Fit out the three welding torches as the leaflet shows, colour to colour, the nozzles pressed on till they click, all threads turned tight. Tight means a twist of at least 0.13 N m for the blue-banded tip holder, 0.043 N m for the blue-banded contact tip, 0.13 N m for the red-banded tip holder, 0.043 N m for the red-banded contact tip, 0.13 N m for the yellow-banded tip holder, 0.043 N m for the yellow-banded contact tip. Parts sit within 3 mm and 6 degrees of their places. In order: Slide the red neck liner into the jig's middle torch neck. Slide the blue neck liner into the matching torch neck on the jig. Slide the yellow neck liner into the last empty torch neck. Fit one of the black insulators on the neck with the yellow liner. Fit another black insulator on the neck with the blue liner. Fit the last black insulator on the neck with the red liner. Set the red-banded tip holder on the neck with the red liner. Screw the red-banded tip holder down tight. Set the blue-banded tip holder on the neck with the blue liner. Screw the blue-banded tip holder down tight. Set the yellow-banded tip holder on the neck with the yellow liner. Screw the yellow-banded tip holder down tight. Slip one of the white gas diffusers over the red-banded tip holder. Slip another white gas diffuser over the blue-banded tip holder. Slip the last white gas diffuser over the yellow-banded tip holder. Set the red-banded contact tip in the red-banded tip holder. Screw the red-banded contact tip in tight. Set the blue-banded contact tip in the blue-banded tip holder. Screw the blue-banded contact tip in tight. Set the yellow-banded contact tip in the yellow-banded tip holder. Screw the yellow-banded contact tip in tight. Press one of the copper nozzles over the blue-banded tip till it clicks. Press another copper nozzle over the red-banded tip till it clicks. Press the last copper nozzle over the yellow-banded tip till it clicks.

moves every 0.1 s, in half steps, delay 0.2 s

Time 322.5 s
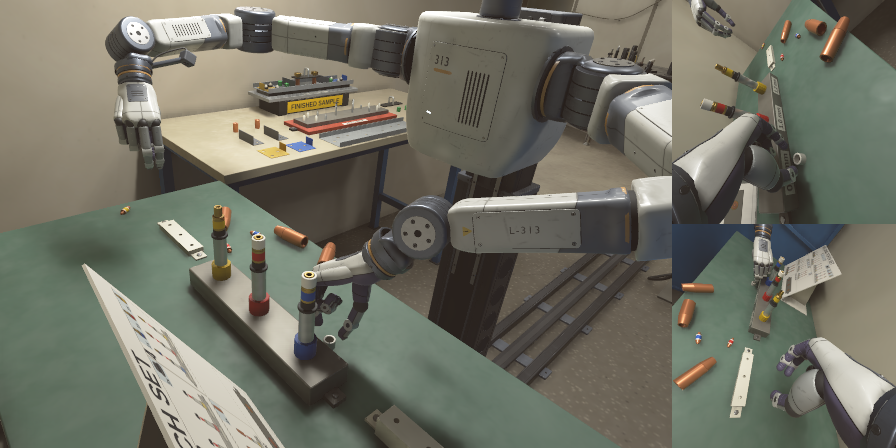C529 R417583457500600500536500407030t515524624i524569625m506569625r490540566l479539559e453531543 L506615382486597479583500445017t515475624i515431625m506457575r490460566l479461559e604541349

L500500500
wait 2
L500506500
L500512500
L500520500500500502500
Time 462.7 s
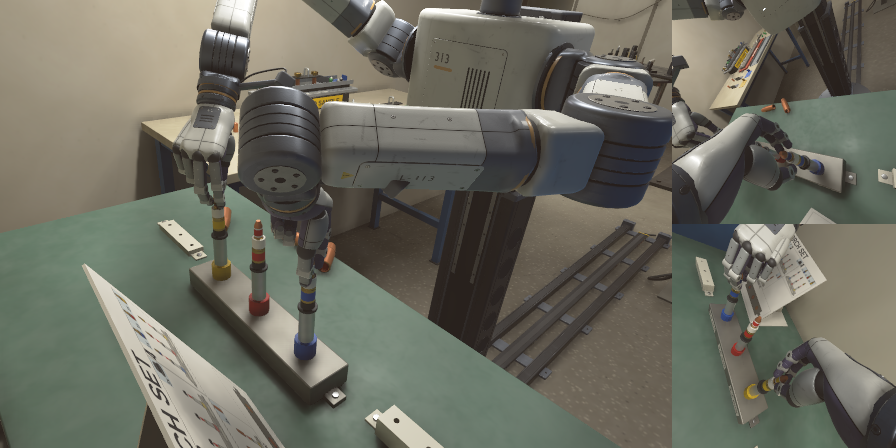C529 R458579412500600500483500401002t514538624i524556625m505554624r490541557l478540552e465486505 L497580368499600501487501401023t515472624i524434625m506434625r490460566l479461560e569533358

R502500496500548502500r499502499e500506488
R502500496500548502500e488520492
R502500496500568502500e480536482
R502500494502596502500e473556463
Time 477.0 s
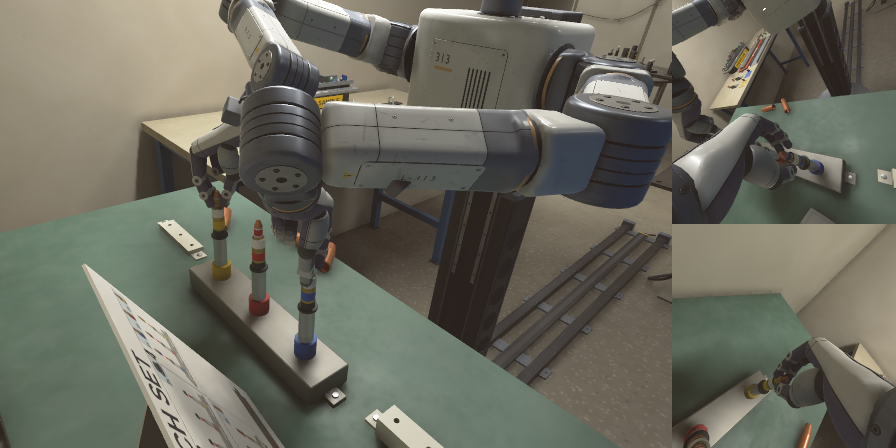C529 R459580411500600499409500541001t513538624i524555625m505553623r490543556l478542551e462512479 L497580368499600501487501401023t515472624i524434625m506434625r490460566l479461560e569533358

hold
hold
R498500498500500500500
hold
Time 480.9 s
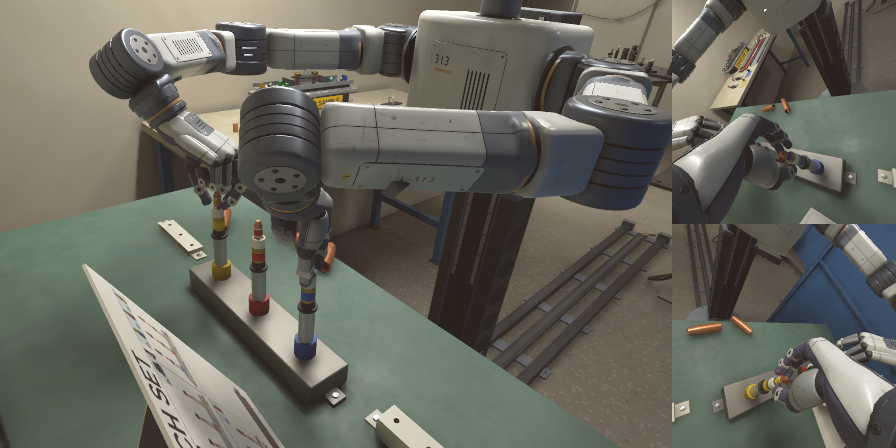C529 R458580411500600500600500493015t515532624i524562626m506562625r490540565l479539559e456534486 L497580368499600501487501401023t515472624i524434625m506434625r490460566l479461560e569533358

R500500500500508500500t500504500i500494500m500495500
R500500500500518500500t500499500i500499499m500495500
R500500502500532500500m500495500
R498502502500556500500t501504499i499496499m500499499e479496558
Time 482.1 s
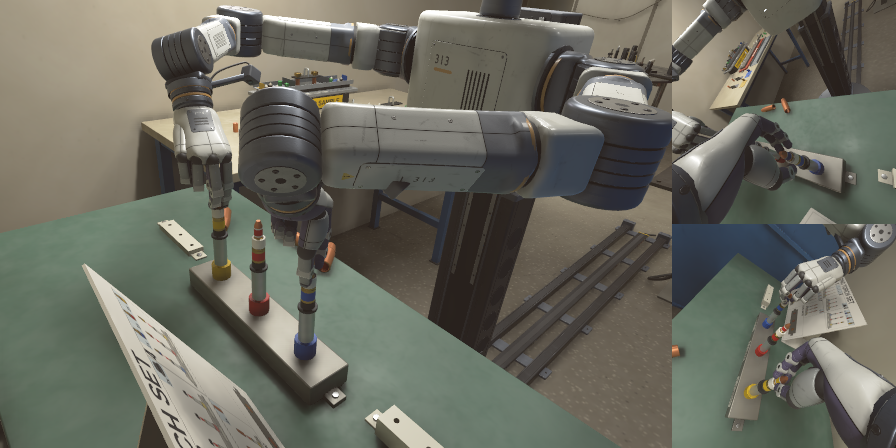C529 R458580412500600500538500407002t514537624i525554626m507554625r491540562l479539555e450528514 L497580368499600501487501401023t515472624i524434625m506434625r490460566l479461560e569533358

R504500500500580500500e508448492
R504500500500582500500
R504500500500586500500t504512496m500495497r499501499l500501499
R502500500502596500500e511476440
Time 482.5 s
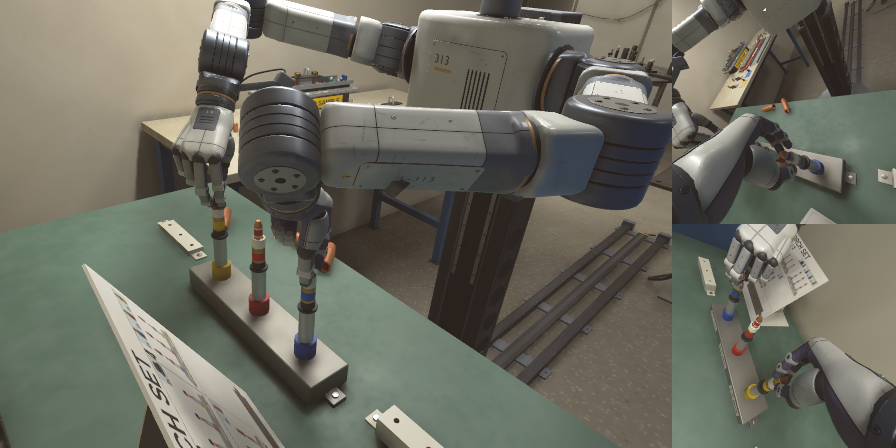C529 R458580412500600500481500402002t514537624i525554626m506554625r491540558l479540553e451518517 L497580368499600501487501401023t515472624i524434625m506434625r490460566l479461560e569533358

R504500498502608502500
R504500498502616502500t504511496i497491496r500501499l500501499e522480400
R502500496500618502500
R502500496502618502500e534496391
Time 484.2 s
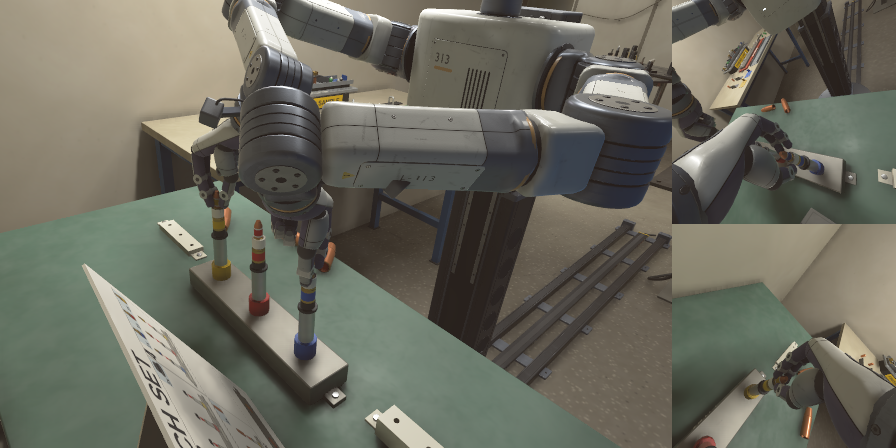C529 R459580411500600500415500553003t514537624i524555626m507555625r490543556l478542551e464512476 L497580368499600501487501401023t515472624i524434625m506434625r490460566l479461560e569533358

R500500498500442500500t500496500i500504500m500505500e485482538
R500500500500412500500
R500498502500392500500t500499500e468482585
R500500504500384500500t500501500
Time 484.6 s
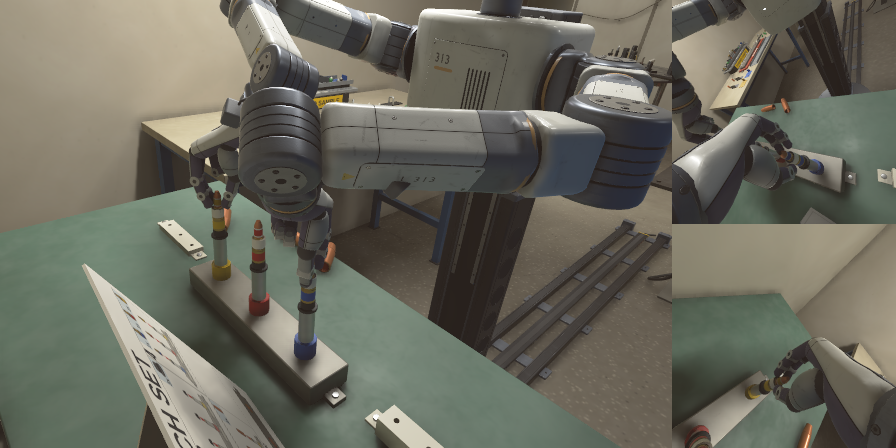C529 R459580411500600500404500527012t514533624i524559626m506560625r490543556l478542551e462510480 L497581368499600501487501401023t515472624i524434625m506434625r490460566l479461560e569533358

R500500504500386500500t501500500i499502500m500501500r500498504l501498502e468502603
R500500504500386500500r500499504l500498505
R498500502500390500500r500498507l500499504e478516594
R498500502500398500500l500499503e488508576
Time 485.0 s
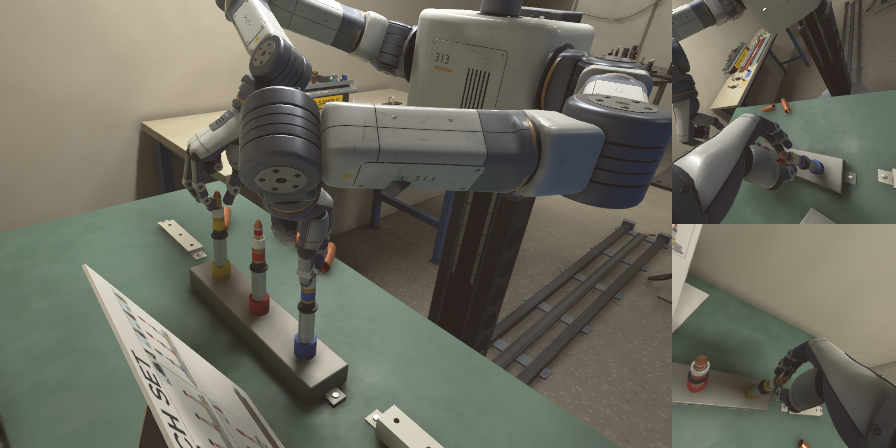C529 R459580411500600500413500450013t514533624i524561626m506561625r490542558l479541552e455509498 L497581368499600501487501401023t515472624i524434625m506434625r490460566l479461560e569533358

R498500502498408498500r500500504l500500502
R498498500498418498500r500500502e495512538
R496500498498422498500r500500502l500500502
R496500498498424498500
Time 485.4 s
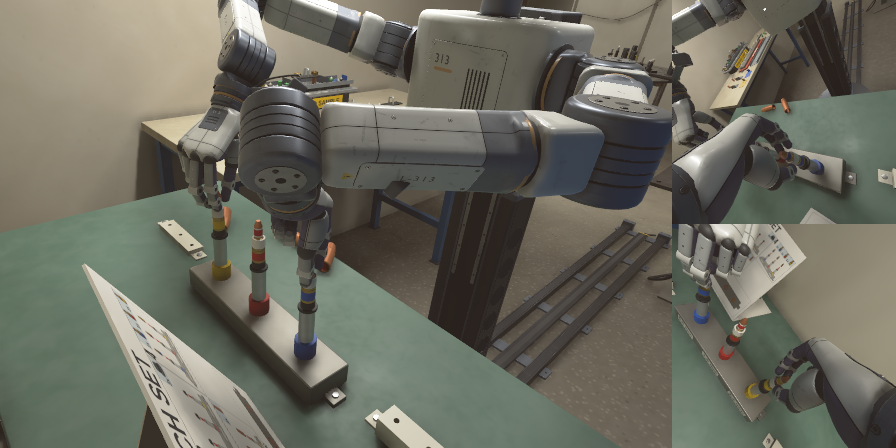C529 R459580412500600500466500406014t515532624i523562626m506561625r490541564l478539556e452511513 L497580368499600501487501401023t515472624i524434625m506434625r490460566l479461560e569533358

R498502498500424498500r500500502l501500502e486570504
R498500500500422500500e486592492
R498502500500418500500e492598478
R496502500500406500500
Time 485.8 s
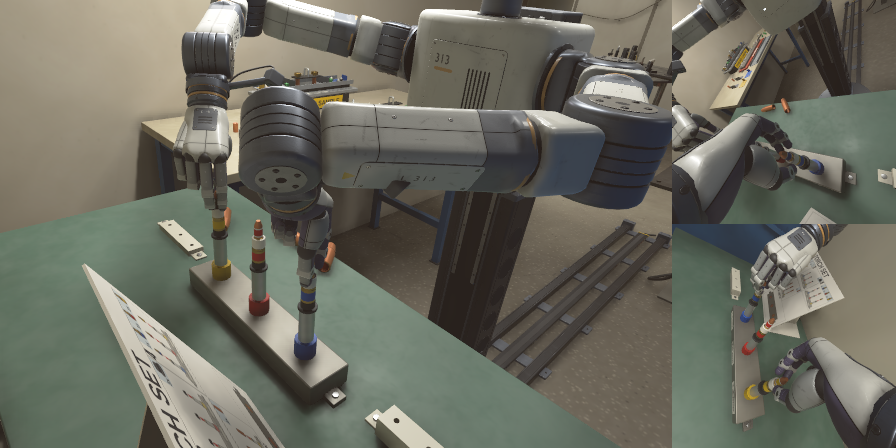C529 R459580412500600500518500402014t515532624i523562626m506561625r490541566l479539558e451518516 L497580368499600501487501401023t515472624i524434625m506434625r490460566l479461560e569533358

R498502498500392500500
R500498496500386500500
R502500498500388500500
R500500498500404500500e528494403
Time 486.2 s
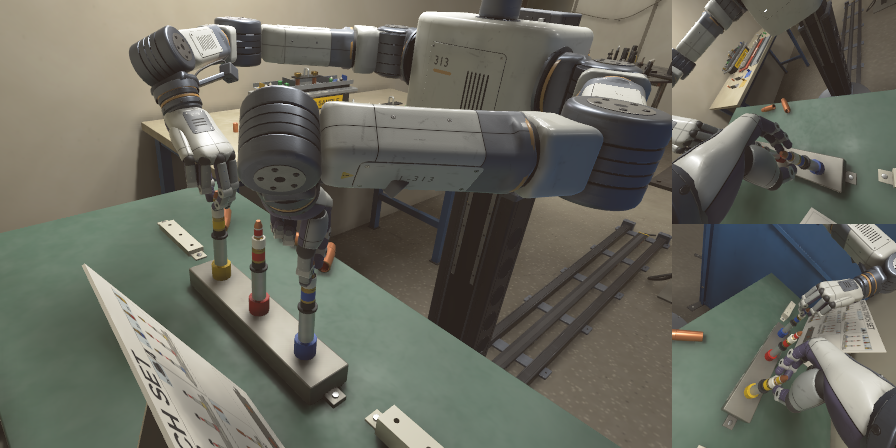C529 R458580412500600500576500435014t515532624i523562626m506561625r490541566l479540559e450534507 L497580368499600501487501401023t515472624i524434625m506434625r490460566l479461560e569534358

R500500498502426500500
R500500500502458502500
hold
hold
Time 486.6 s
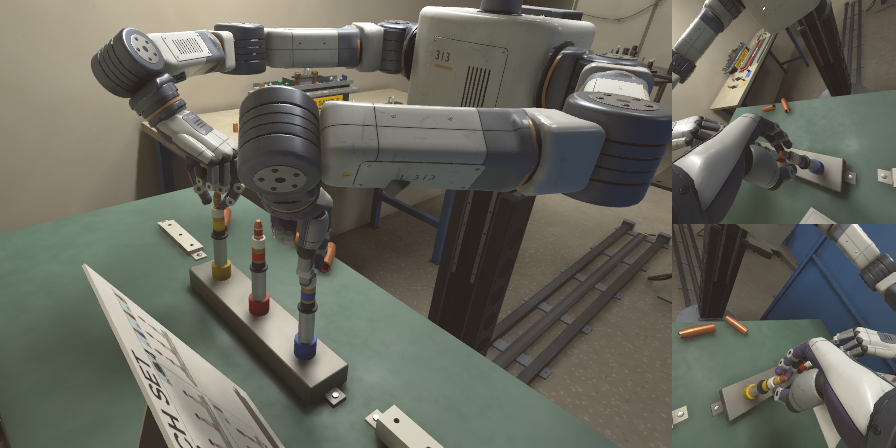C529 R458580411501600500600499490014t515532624i523562626m506561625r490541566l479540559e455535488 L497580368499600501487501401023t515472624i524434625m506434625r490460566l479461560e569532358

R498498500
hold
hold
hold
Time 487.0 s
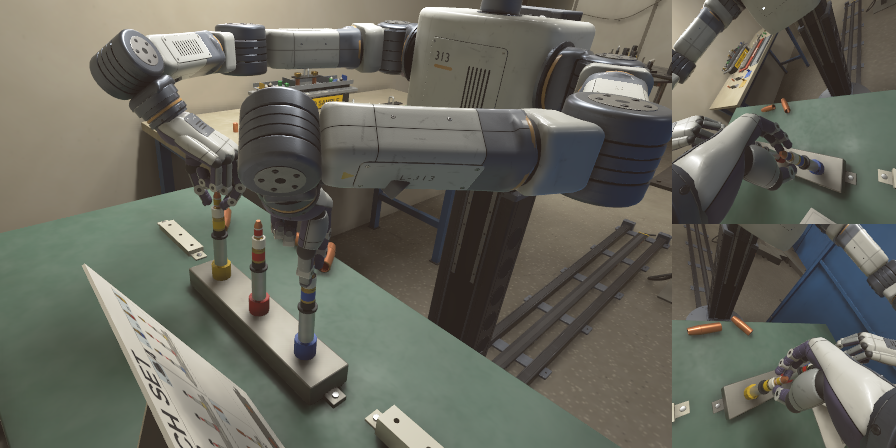C529 R458580411501600500600499493014t515532624i523562626m506561625r490541566l479540559e456535486 L497581368499600501487501401023t515472624i524434625m506434625r490460566l479461560e569533358

hold
R498500500t500503500i500494499m500495500
R498500500500502500500
R500498500500504500500t500503501i500494500m500495500
R500500500500506500500t500503501i500501500m500495500
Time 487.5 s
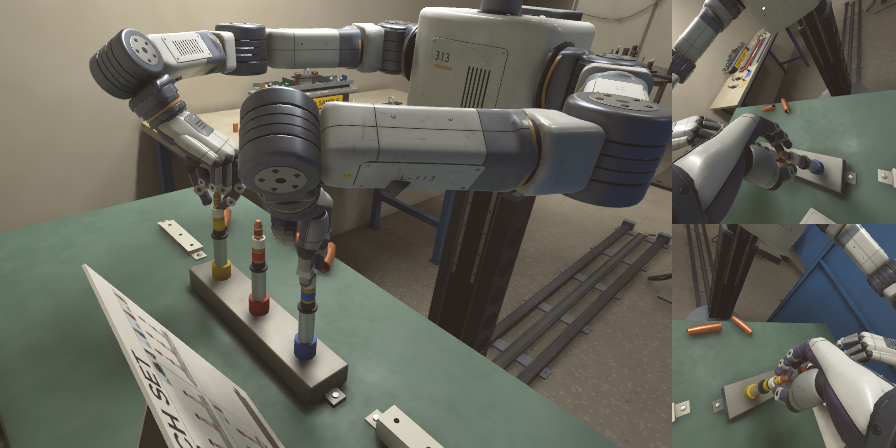C529 R458580411500600500600500493011t515533624i523559625m506559625r490541566l479540559e456534486 L497580368499600501487501401023t515472624i524434625m506434625r490460566l479461560e569533358

R498500500500516500500t500503500i500501500m500495500
R498500500500532500500t500506500m500500499e487496534
R500500502500558500500t500504499i500495499m500499499r500500499
R500500502500582500500t501508497i499493498m499496497r500500498l500500499
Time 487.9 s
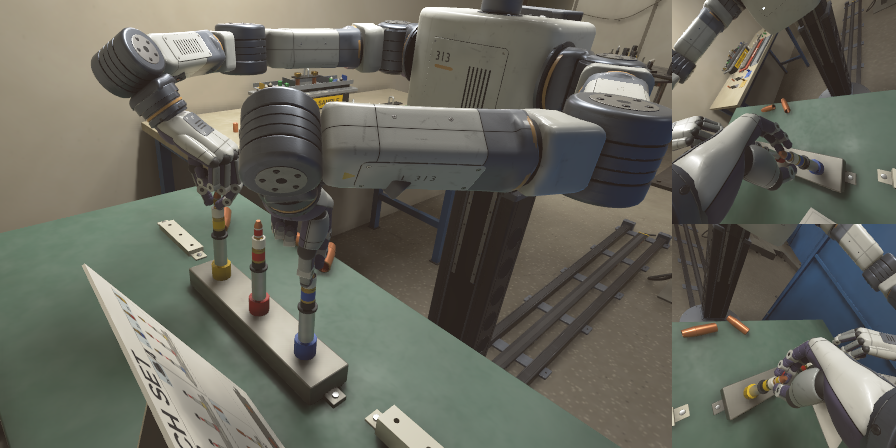C529 R458579411500600500599500485006t515536625i524559626m507555626r490541566l479540559e455535487 L497580368499600501487501401023t515472624i524434625m506434625r490460566l479461560e569533358

R500500502498600500500t502512495i499492498m499492497r500500497l500500497e476490602
R502500504498610500500t503512495r500500497
R502498502498606500500t503512496i498492498m500496499r500500497e490462586
R504498500498596500500i498491497r500500497l501501498
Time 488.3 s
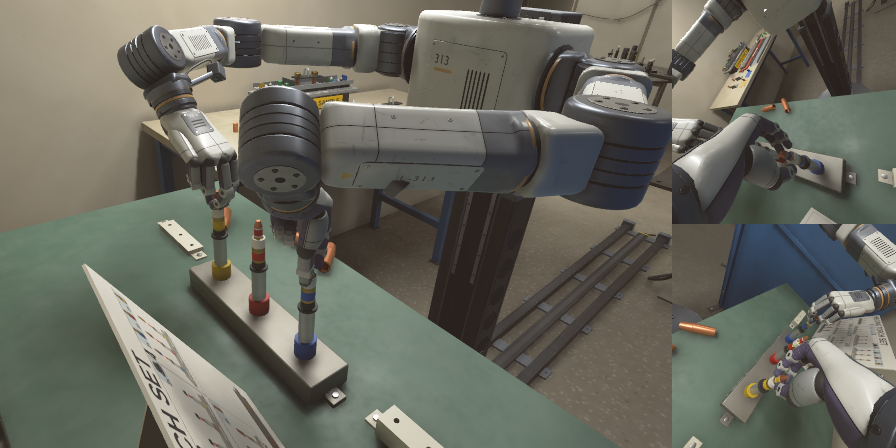C529 R458580412500600501574501432002t514538624i524557626m506553624r490541564l479540557e451534502 L497580368499600501487501401023t515472624i524434625m506434625r490460566l479461560e569533358

R504498500498588500500m500499499r500500497l501501498e501450544
R504500500498582500500t503512496r500500497l501501498
R504498498498578500500r500500497l500500498e506450508
R504498498500580500500e510444490
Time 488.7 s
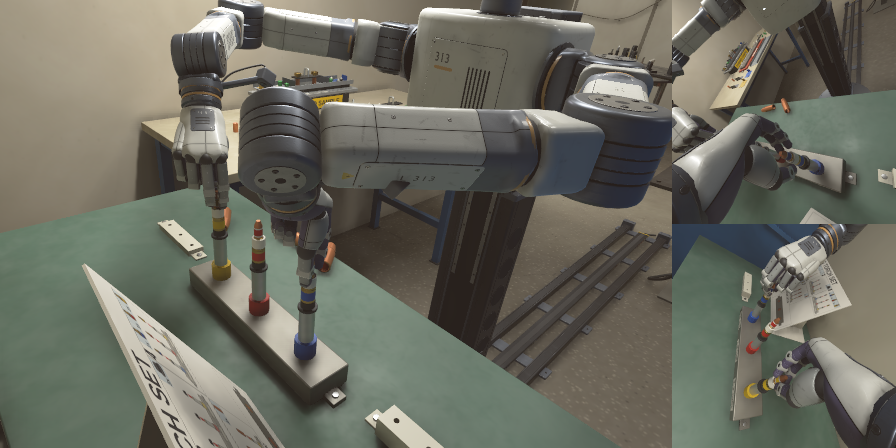C529 R458580412500600500515500401001t514538624i525556626m506551624r490541561l479541555e450525516 L497580368499600501487501401023t515472624i524434625m506434625r490460566l479461560e569533358

R504500498500582500500t504512496m500499500r499501497l500500498
R504498498500586500500
R502500496500594500500
R502500496502608502500t505512496i497492497r500501499l500501499e514476418
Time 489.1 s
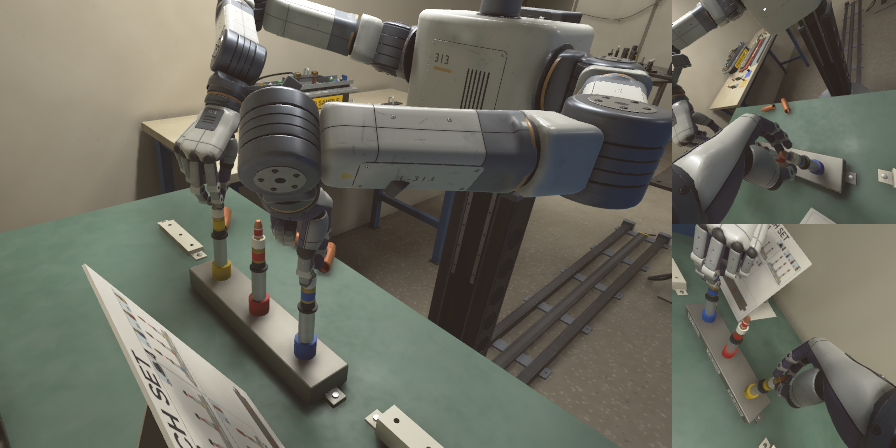C529 R458580412501600500460500408000t513538624i525556626m506552624r490541557l479541552e451516516 L497580368499600501487501401023t515472624i524434625m506434625r490460566l479461560e569533358

R502500494502616502500
R502500494502618502500e530484387
R500500494502620502500
R500500494502620502500e538504393
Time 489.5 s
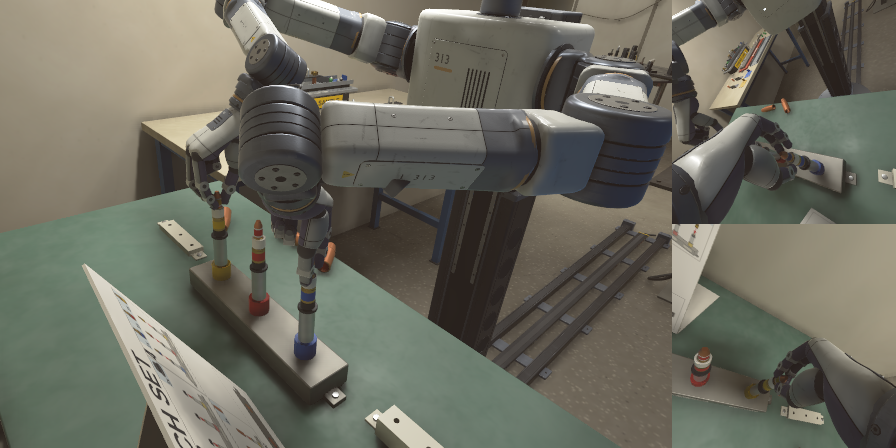C529 R459580412501600499408500460001t513538624i524556626m506552624r490542556l478542551e454512502 L497580368499600501487501401023t515472624i524434625m506434625r490460566l479461560e569533358

R500500494502608500500e538508407
R498500496502588500500e539492427
R498498496502560500500
R498498496502528500500
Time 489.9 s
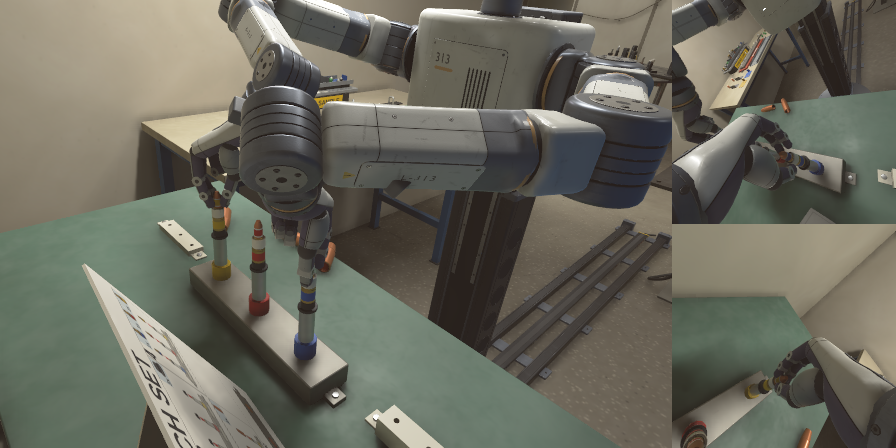C529 R459580412500600499407500536001t513538624i524556626m506551624r490542556l478542551e460512482 L497580368499600501487501401023t515472624i524434625m506434625r490460566l479461560e569533358

hold
hold
R500500500500500500500t506513495i498491496m501500500r500501499
hold
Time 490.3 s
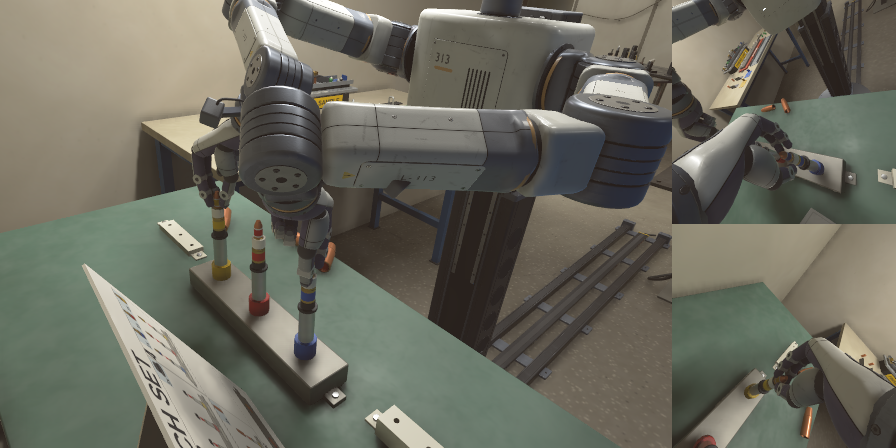C529 R459580411500600500415500553001t513538624i524556626m506552624r490542556l478542551e464512476 L497580368499600501487501401023t515472624i524434625m506434625r490460566l479461560e569533358

R498500498
R498500498
hold
Rt503507498i499494498
R496498496t500501500i500499500e506490496
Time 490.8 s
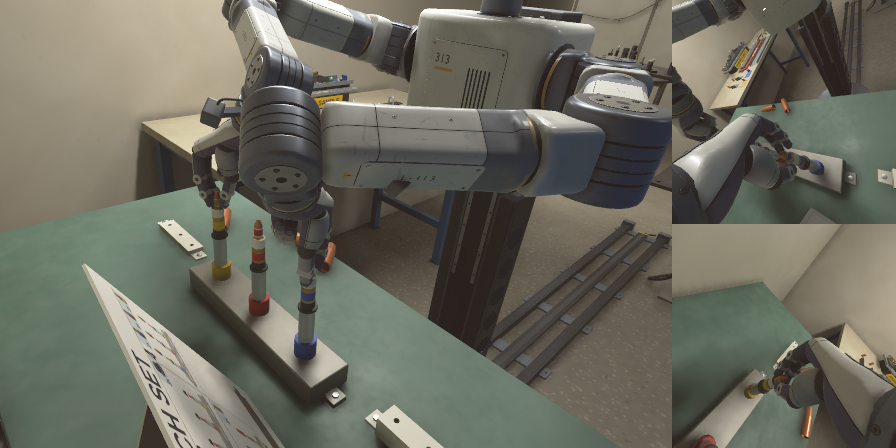C529 R459580412500600499415500553001t514538624i524557625m506552624r490543556l478542551e463512476 L497580368499600501487501401023t515472624i524434625m506434625r490460566l479461560e569533358

R496498496502490500500t500498500i500502500m500502500e508478498
R498498496502474500500t500496500i500504500m500505500
R498498496500448500500t501496500i500505500m500506501e491474532
R496500498500418500500m500504500
R496500500500394500500t500499500i500501500m500503501
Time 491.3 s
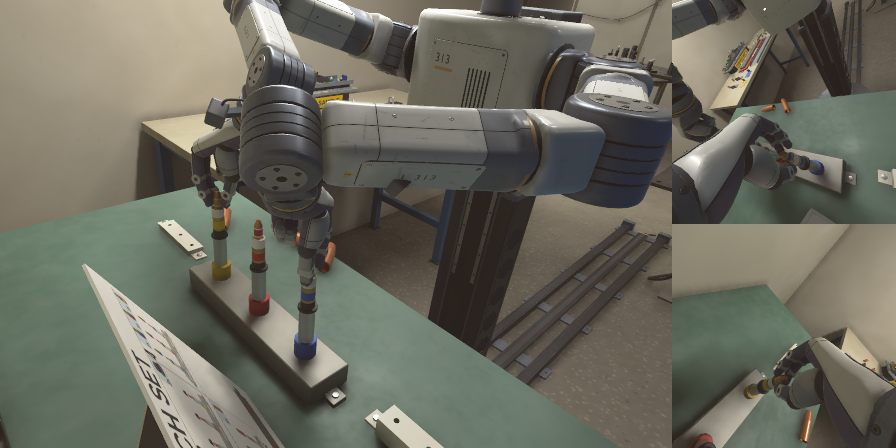C529 R459580411500600500412500547005t514536624i524559625m506553624r490543556l478542551e464509477 L497580368499600501487501401023t515472624i524434625m506434625r490460566l479461560e569533358

R500500502500386500500m500501500
R502498502500386500500
R500498502500384500500m500503500r500499502l500499501
R500500502500388500500t501499500e476518594
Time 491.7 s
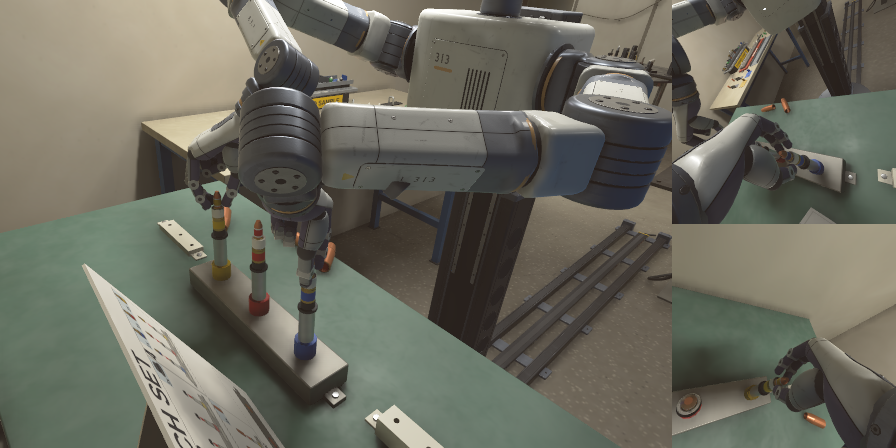C529 R459580411500600500402500482011t514533624i524562626m506558624r490543556l478542551e458506491 L497581368499600501487501401023t515472624i524434625m506434625r490460566l479461560e569533358

R498500502500398500500
R498500500500404498500m500501501r500499505l501499505
R498500500498414498500i499500500m500501501r500499504l500500504e491522544
R498500500498422498500l500499503
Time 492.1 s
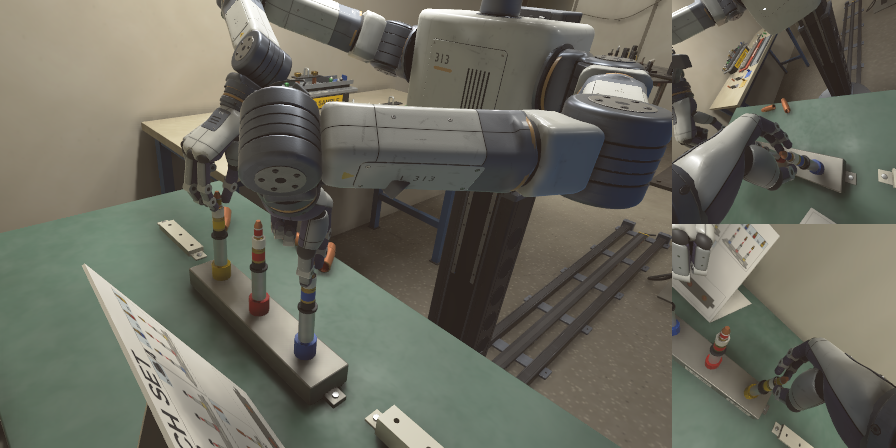C529 R459580412499600501442500419013t515533624i524562625m506560624r490542557l478541552e453509510 L497580368499600501487501401023t515472624i524434625m506434625r490460566l479461560e569533358

R498500500498426500500t500499500r500500502l500500502
R498500498500424500500r500500502e488560506
R498500498500422498500e488586494
R498502500500420498500r500500502l500500502e490600478
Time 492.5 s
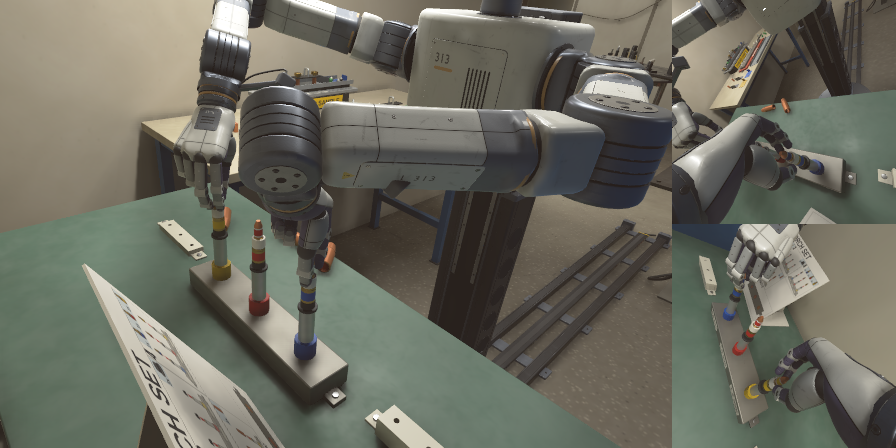C529 R459580412500600500495500400014t515532624i523562625m506561625r490541562l478540556e451515516 L497580368499600501487501401023t515472624i524434625m506434625r490460566l479461560e569533358

R496502500500408500500r500500502e497584454
R496502500500394500500
R500502498500386500500r500500502
R502498496500386500500l501499501
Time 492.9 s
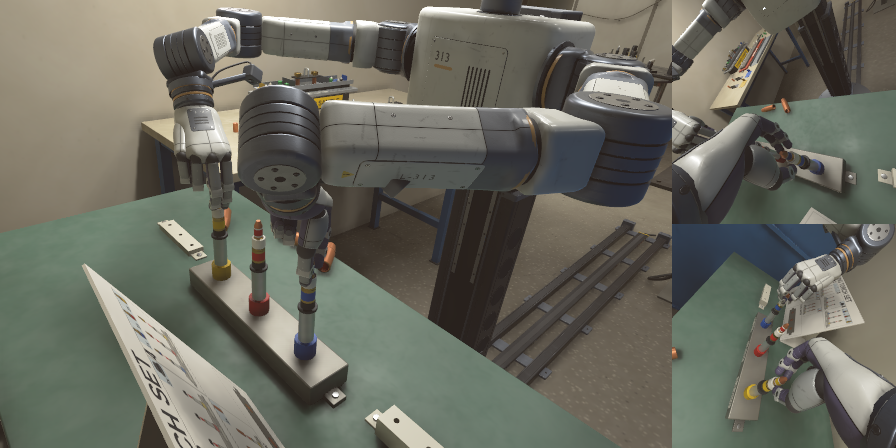C529 R458579412500600500550500413015t515532624i523562625m506561625r490541564l478540558e449532512 L497580368499600501487501401023t515472624i524434625m506434625r490460566l479461560e569532358

R502500496500400500500e526490395
R500500498500420500500
R498496500500452502500
R500498500502480502500
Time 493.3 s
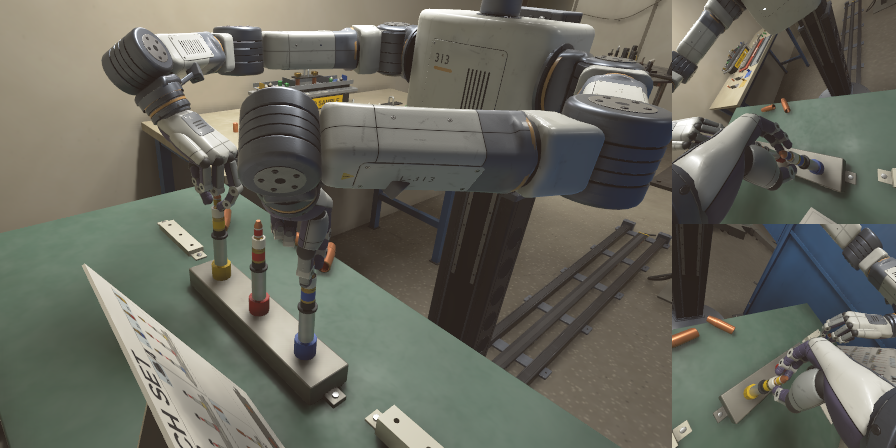C529 R458580411501600500596499472015t515532624i523562625m506561625r490541566l479539559e453536492 L497581368499600501487501401023t515472624i524434625m506434625r490460566l479461560e569533358

hold
hold
hold
hold
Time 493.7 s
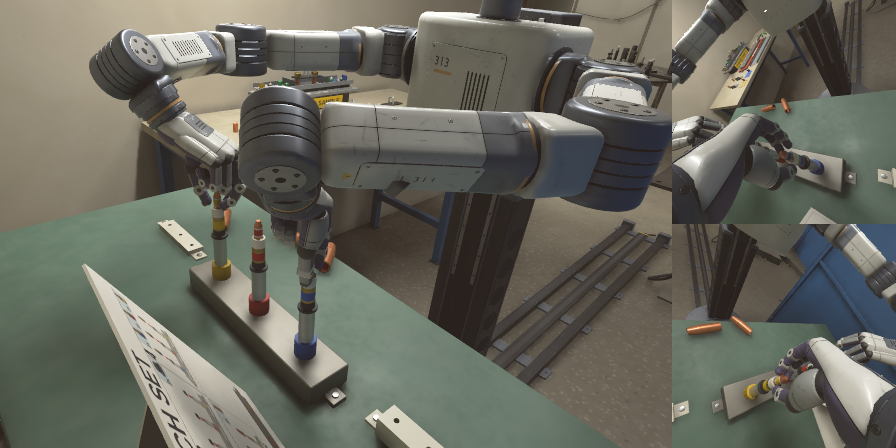C529 R458580411501600500600499494015t515532624i523562625m506561625r490541566l479539560e456535486 L497580368499600501487501401023t515472624i524434625m506434625r490460566l479461560e569534358

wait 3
Rt500504500i500495500m500495500
R500500502
R500500502500502500500i500494500m500495500
R500500500500506500500t500503501i500494500m500494500
R500500500500516500500t500503501i500499500m500499500
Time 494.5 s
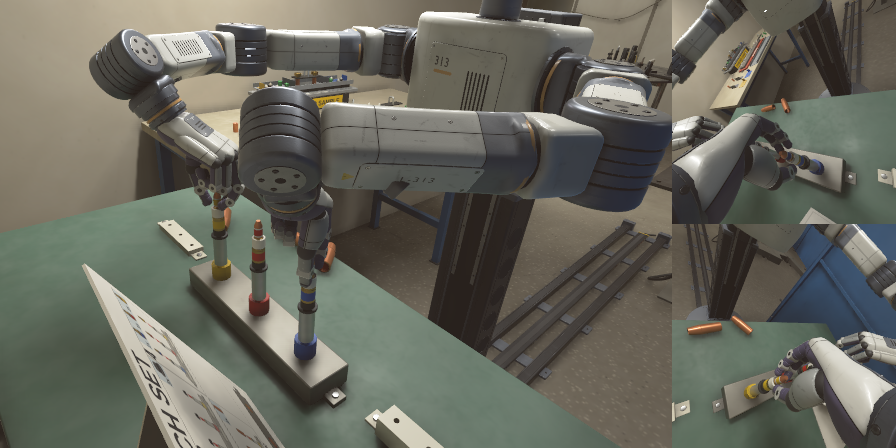C529 R458580411500600500600500493009t515534624i523559626m506558626r490541566l479539560e456535486 L497580368499600501487501401023t515472624i524434625m506434625r490460566l479461560e569534358

R498502500500526500500t500501500i500498499m500498499
R498502502500546500500t501505498i499496498m500497498r500500499l500500499
R500502502500566500500t501509496i499493498m500494497r500500497l500500498e477498568
R500500502498582500500t502512495i498492497m500493496l501500497
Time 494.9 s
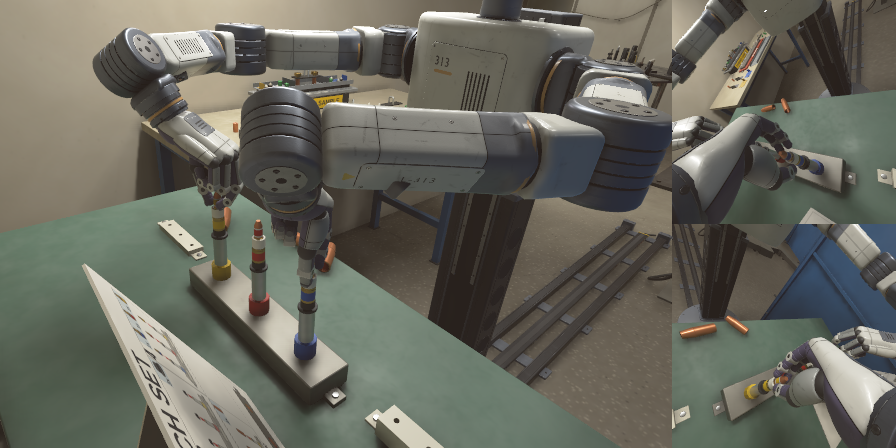C529 R458580411500600500599500483006t515536625i524557626m506556626r490541566l479539560e455535489 L497580368499600501487501401023t515472624i524434625m506434625r490460566l479461560e569534358

R500500502498592500500r500500497
R500500502498596500500m499494497r500500497l501501497e486484584
R500498502500596500500
R500498502498592500500r499500497l500500498e497460560
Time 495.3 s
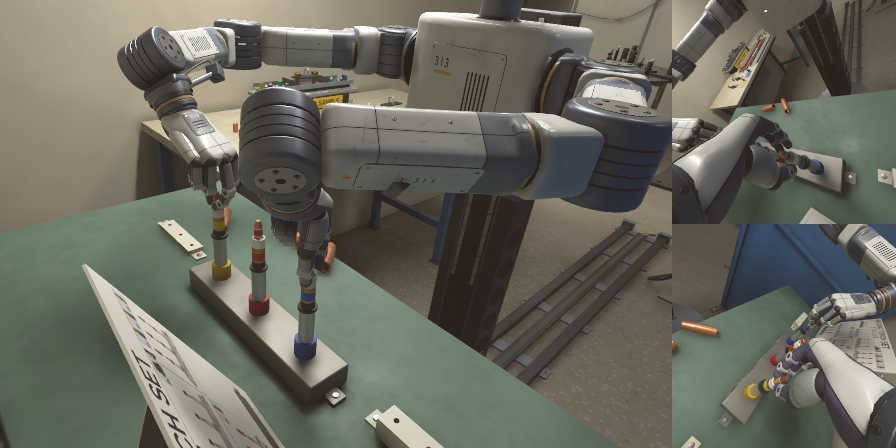C529 R458580412500600500576500435003t515537624i524555625m507555625r490541563l479539557e450535504 L497580368499600501487501401023t515472624i524434625m506434625r490460566l479461560e569534358

R500498502498588500500r499500497l500500498
R500498500498584500500
R502498500500582500500m500495498r500501497l500501498
R502498500500582500500e502480496
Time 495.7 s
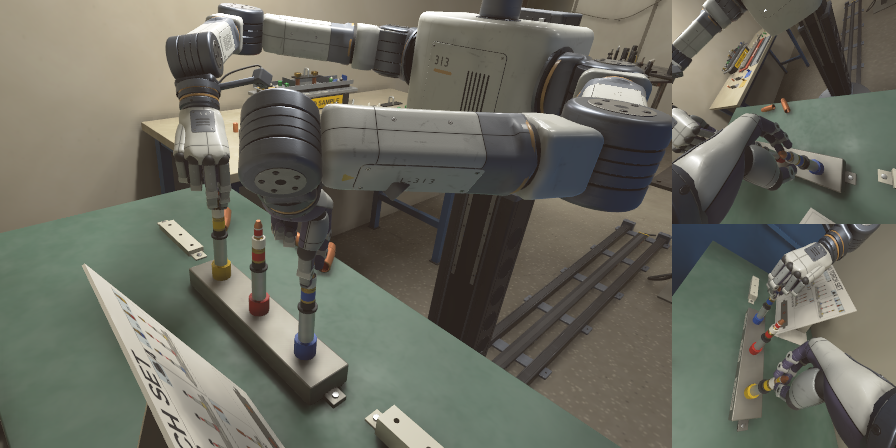C529 R458580412500600500522500402002t515537623i524555625m506554625r490540560l479540554e450528516 L497581368499600501487501401023t515472624i524434625m506434625r490460566l479461560e569534358

R502500500500588500500
R502500500500594500500r500501499l500501499
R502498500500596500500
R502498498500598500500
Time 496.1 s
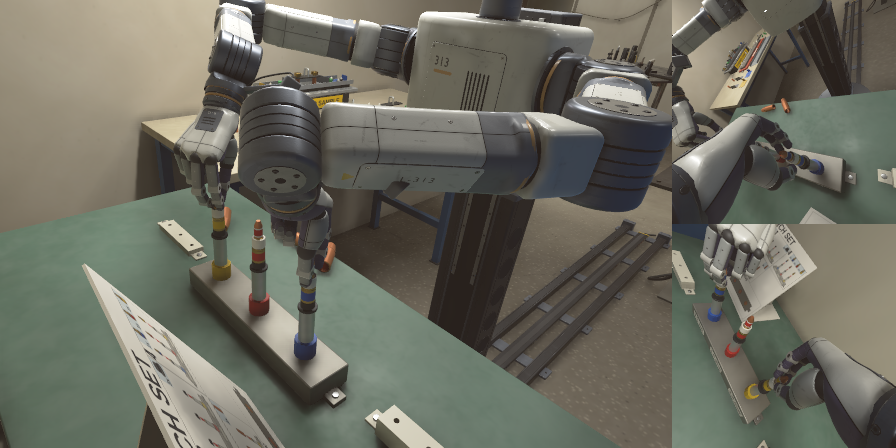C529 R459580412500600500465500407002t515537623i524555625m506554625r490541557l479541552e450523516 L497580368499600501487501401023t515472624i524434625m506434625r490460566l479461560e569534358

R502498498502598500500r500501499l500501499
R502498498502598500500e520482412
R502498498502596500500e528478407
R502498498502596500500
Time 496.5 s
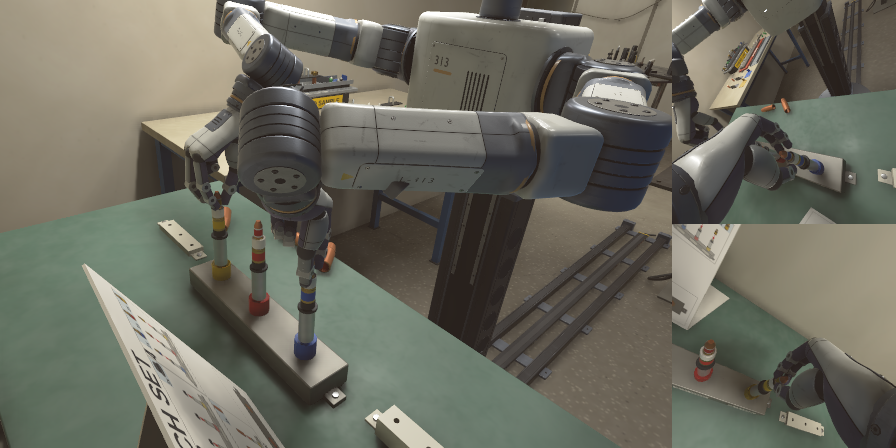C529 R459580412500600499414500449002t515537623i524555625m506554625r490542557l478542551e452521503 L497581368499600501487501401023t515472624i524434625m506434625r490460566l479461560e569534358

R502500498502596500500e532496415
R502500498502592500500e538478421
R502498498502578500500e541462433
R502498498502558500500e533466455
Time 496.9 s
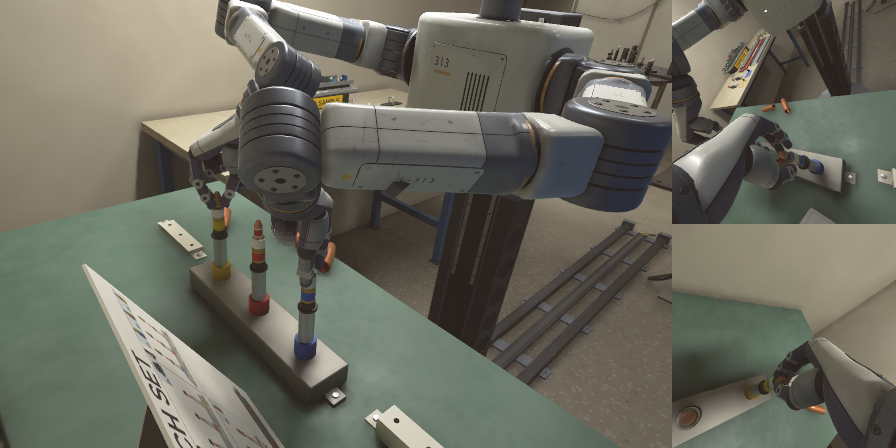C529 R459580412500600499401500514003t515537624i524555625m506554625r490543556l478542551e457519486 L497580368499600501487501401023t515472624i524434625m506434625r490460566l479461560e569534358

R502498498502532498500
hold
hold
hold
